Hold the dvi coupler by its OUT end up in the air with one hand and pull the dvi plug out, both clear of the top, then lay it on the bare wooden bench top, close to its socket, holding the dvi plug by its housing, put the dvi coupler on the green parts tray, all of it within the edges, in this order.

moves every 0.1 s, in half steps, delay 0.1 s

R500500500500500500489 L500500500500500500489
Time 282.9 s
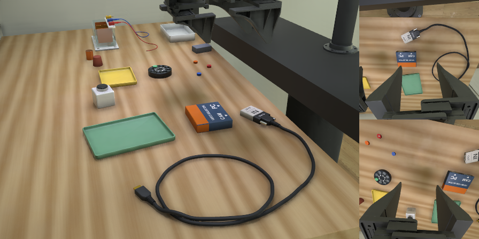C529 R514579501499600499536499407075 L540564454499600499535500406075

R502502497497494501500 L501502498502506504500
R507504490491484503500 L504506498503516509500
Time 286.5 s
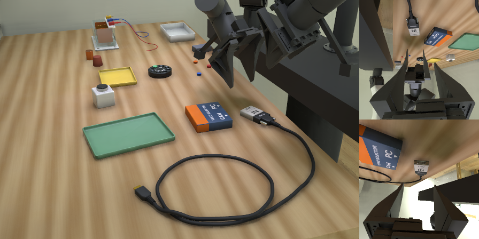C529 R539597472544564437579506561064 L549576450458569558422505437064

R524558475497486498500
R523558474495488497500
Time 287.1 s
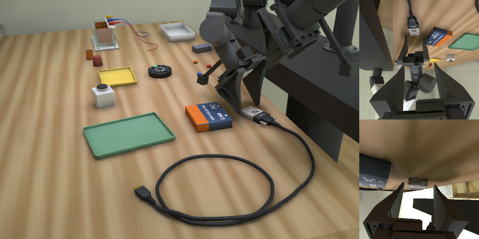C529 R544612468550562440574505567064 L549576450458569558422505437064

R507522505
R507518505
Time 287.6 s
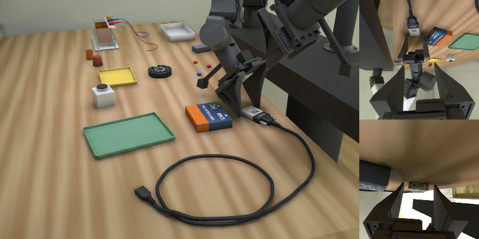C529 R544613468551562440574505567064 L549576450458569558422505437064

R507518505503500499460
R505518506504500498460
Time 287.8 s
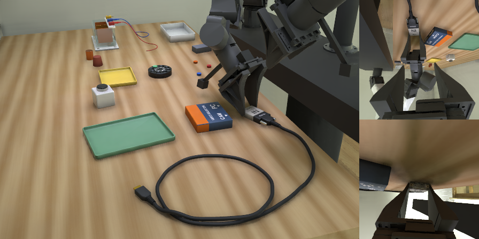C529 R544613468551562440574505567040 L549576450458569558422505437064

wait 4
R501498503
R494478501503498499500
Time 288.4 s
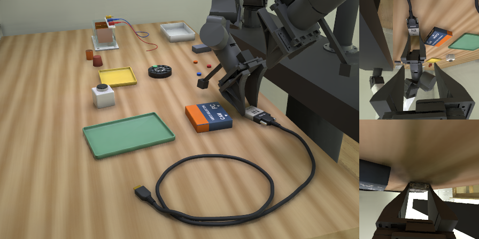C529 R544613468551561439574505567039 L549576450458569558422505437064

R488450496
R481422489497500501500
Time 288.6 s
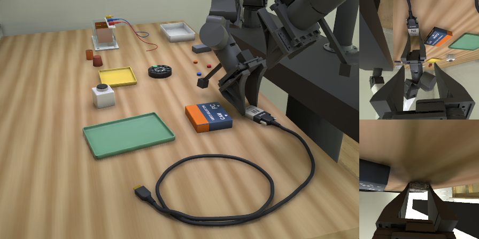C529 R543613468551562441574504567039 L549576450458569558422505437064

R474402477491500503500 L498510506500502500500
R472398473488500504500 L489518509
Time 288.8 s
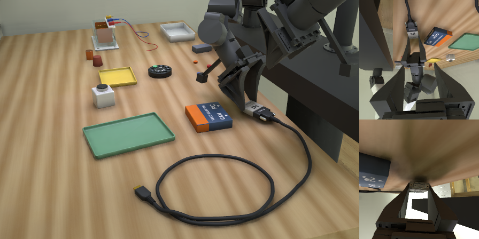C529 R542609469551564443574501567039 L549576450458569558422505437064

R475406476488498504500 L479528512
R479418481488498504500 L476532513499502497500
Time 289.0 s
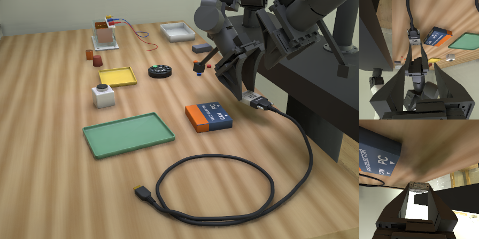C529 R540601468550564442574503567039 L548577450458569558422505438064

R483430483 L482530512
R485438483487498501500 L486524510498500499500
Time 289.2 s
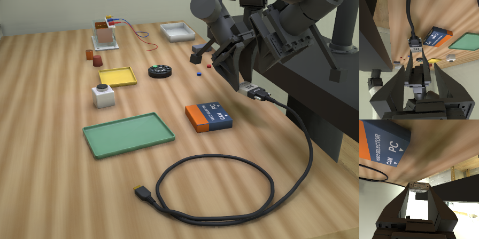C529 R538595467549564441574505567039 L546580452458569559421505438064

R490450483 L491516506
hold
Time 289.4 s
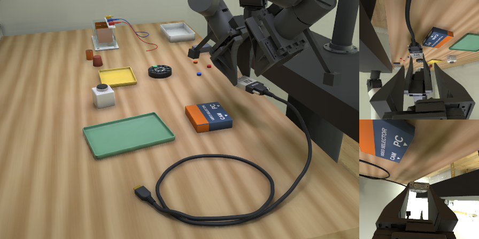C529 R537592466549563440574505567039 L544581453458569559421505439064

R497468486490498500500
R497468486 L503506499
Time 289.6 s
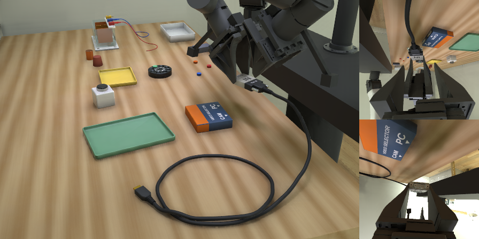C529 R536591466549563440574506567039 L543582453458569559421504439064

L502508501
L494518513501498503500
L487532525503498507500
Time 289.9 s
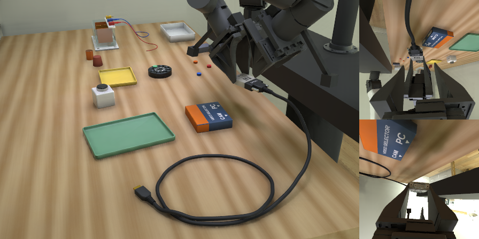C529 R536591466549563440574505567039 L543582453458569559421504439064

L484542533505498511500
L483542535505496511500
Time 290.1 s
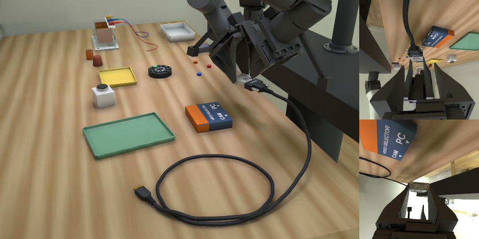C529 R536591466549563440574505567039 L542584456456567559421503438064

L485540529504496508500
L490538522
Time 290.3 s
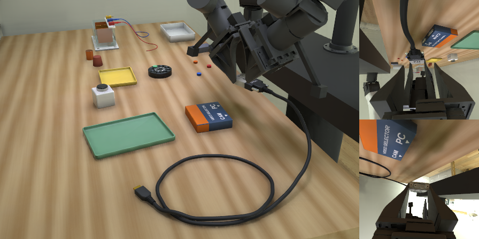C529 R536591466549563440574505567039 L540588459453564560422501438064

L495534514
L499528509
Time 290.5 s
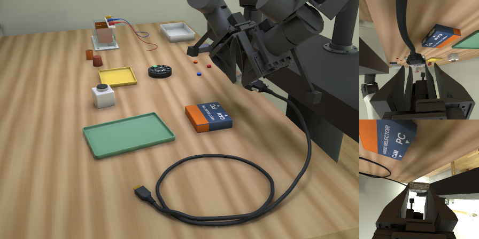C529 R536591466549563440574505567039 L539591461451562561422500437064

L501518506
L502512501
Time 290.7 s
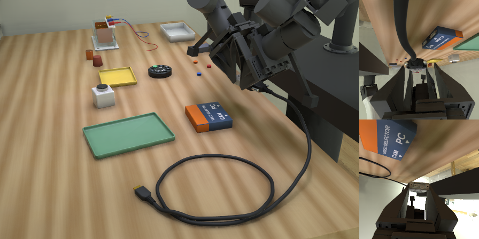C529 R536591466549563440574505567039 L538594462451562561422500437064

hold
L504506501499500497460
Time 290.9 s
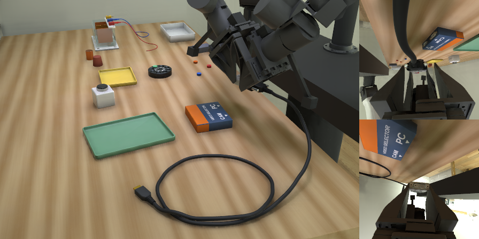C529 R536591466549563440574505567039 L538594463451562561422500437064

L504506501501500498460
L503506499501498498460
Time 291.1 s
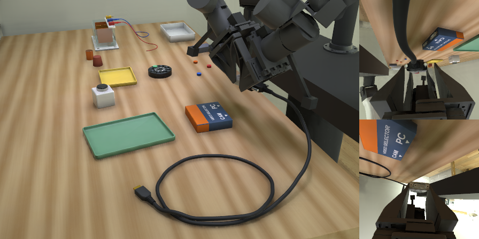C529 R536591466549563440574505567039 L538594463451563561422500437064

L503504499498498499460
L499504497498498499490
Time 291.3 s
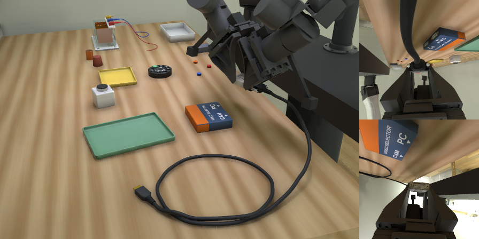C529 R536591466549563440574506567039 L538595463452562562422501438040

L499504497498498499490
L499504497498498499490
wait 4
R484478501499504502500 L514514487495494489500
R466486513507508505500 L526522477492492480500
R453494526514512507500 L537526472489490473500
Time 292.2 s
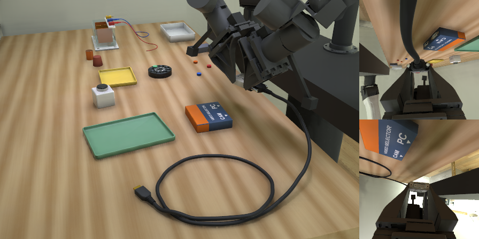C529 R536590466549563440574506567039 L538595463451562561422501437039

R442502535519516508500 L548532465488488468500
R435512545523520509500 L560542459486486461500
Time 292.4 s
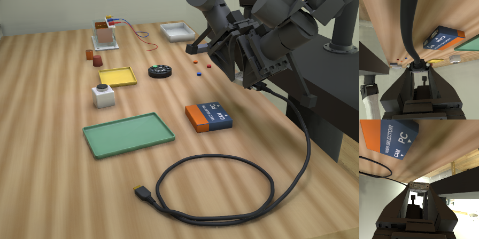C529 R535589467548564441575505566039 L538593462452563561422501437039

R427520556528522512500 L571548454484484457500
R418524565533526513500 L581554449482482451500
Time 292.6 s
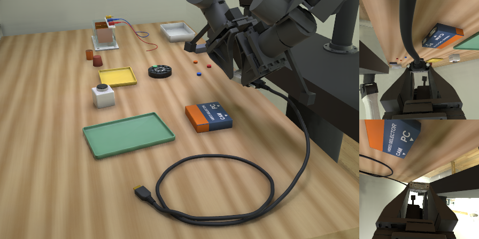C529 R533588467548565441575505566039 L537592462452564561422502437039

R410528571536528515500 L592560444479480446500
R401530580540530516500 L601564441478478441500
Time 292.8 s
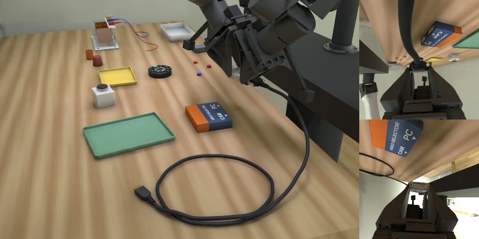C529 R532587467548565441575505566039 L536591461452564561422502437039

R395536588544532518500 L613570435477476435500
R388538595546536517500 L624576430474474429500
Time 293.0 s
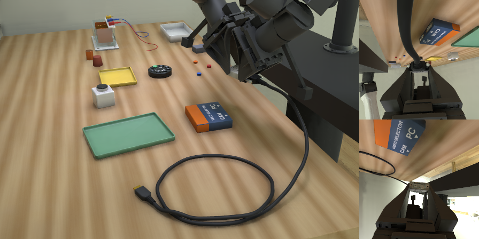C529 R531585466547566441575505566039 L535589461452564560422502437039

R383542606551538518500 L633582427472472425500
R374544615554540520500 L643586424471470419500
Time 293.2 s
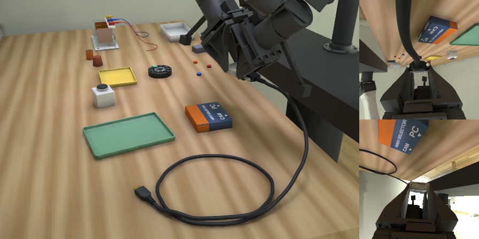C529 R530584466547566441575505566039 L534588460452564560423501437039

R371548623557542523500 L652592420469470415500
R373554624 L658596419
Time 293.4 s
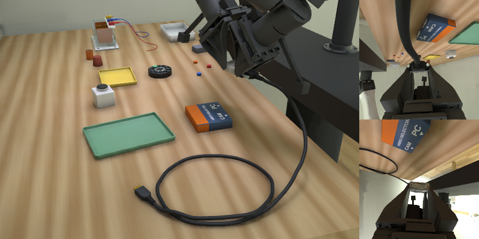C529 R529582466546566441575506566039 L533586460452564560423501436039

R376560626
hold
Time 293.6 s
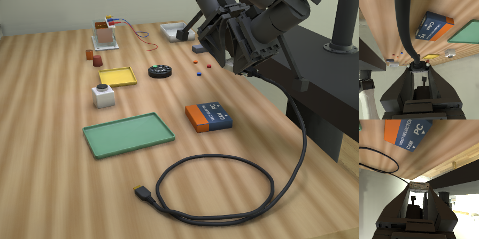C529 R528581465546566441575506565039 L533585459452564559423501436039

hold
R368564638562546523500 L671608419466468408500
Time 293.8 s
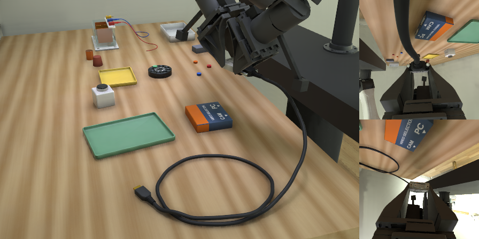C529 R528581465546566441575506565039 L533585459452564560423501436039

R356562646566548524500 L677606413465466403500
R348560653569550526500 L683606408463466399500
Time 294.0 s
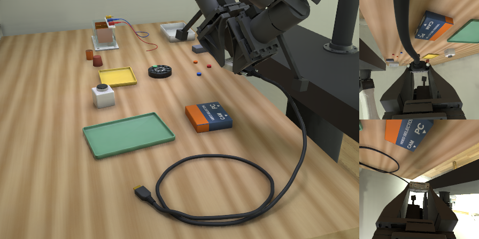C529 R527580465546566441576506565039 L532584459452564559423501436039

R345562658569550526500 L690610405461466398500
R350566661571550527500 L696614407461466398500
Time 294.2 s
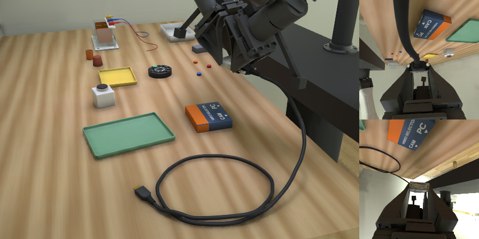C529 R525579465546566441576505565039 L531583458452565559424502436039

hold
hold
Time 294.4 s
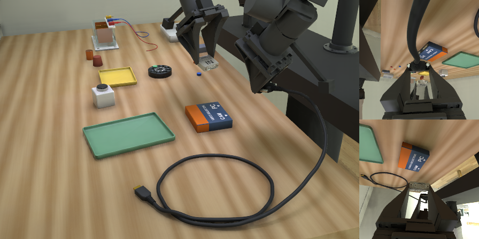C529 R510585479530580448586500550039 L546594449466582546435515425039

L550516488
hold
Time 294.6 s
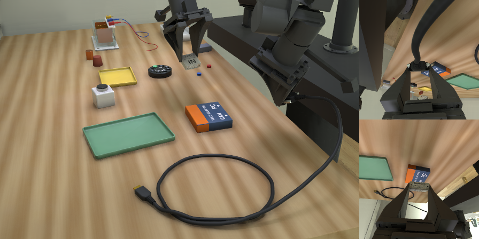C529 R506587484525585454589499546039 L554597448476587543438520424039

hold
R502508508
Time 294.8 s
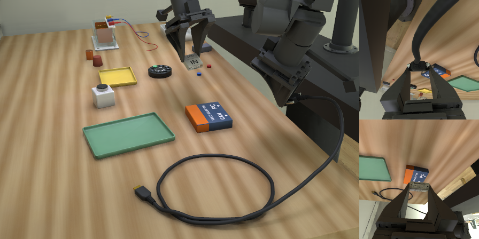C529 R507587484525586455588499547039 L554597447477588542438520424039

L509506497498500496500
L505510503500506500500
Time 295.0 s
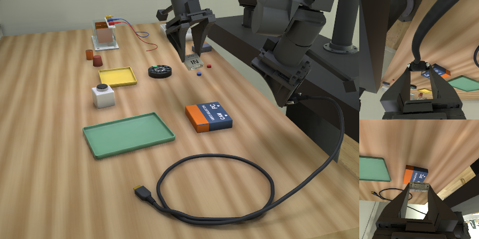C529 R507587485525586455588498547039 L555597447477588542439520424039

L502516511504512505500
L496522519508518513500
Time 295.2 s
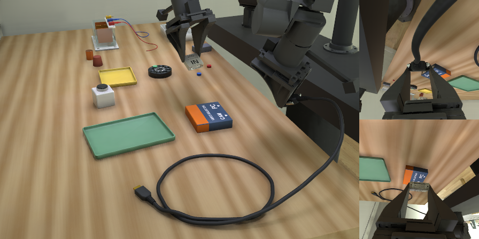C529 R507587485525586455588498547039 L554598448477588542436520425039

L492524526510522517500
L488526531512526521500
